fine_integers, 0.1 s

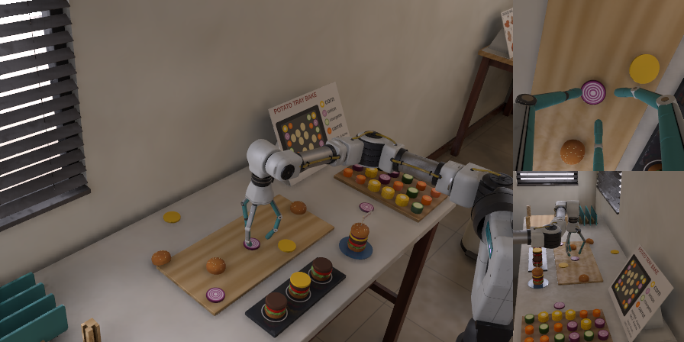R 693 -121 58, -1 1 -100, -79 61 1, 63, tips 0 -38 199, 33 19 199, -33 19 199. Base. Camera 436 1120 1113, 18 -82 -54, -96 -27 9
69281,-12073,5774,13801,-28194,-126,6339,0,-3832,19937,3256,1871,19916,-3330,1915,19918,0,0,0

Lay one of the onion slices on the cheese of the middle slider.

70199,-12937,5130,13810,-28244,-20,6390,0,-3810,19938,3289,1881,19921,-3308,1877,19922,3,-11,-2
